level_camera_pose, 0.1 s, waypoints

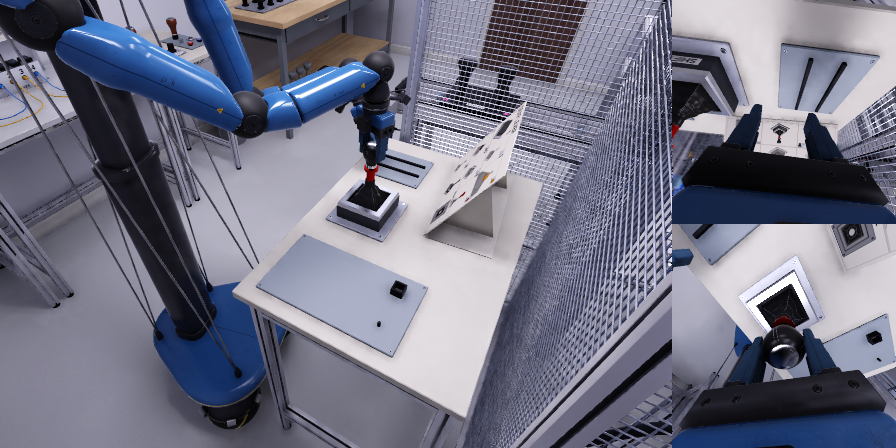R 99 574 897, 1 100 0, 63 -1 -78, 52. L 137 659 1112, 42 86 -30, 58 0 82, 60. Base. Camera 786, 0 68 73, 100 0 0
R525643474501600500563499422052 L534665528542586470558500582060 B500500500

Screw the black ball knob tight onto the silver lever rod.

R525643474500600500564500423059 L534665528542586470557500582060
